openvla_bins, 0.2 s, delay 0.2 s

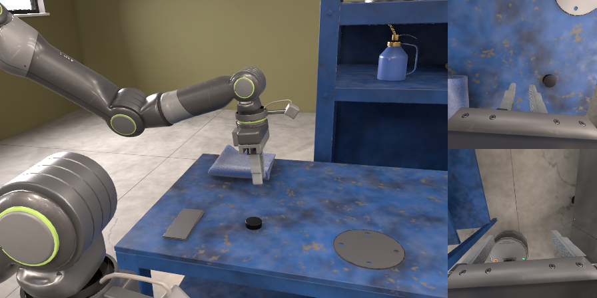R -109 238 349, 4 94 35, -29 34 -89, 110. L 79 60 892, 14 94 31, -27 34 -90, 25. Camera 453, -4 -94 -35

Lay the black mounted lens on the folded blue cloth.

128 128 128 128 128 128 255 126 135 121 130 111 99 131
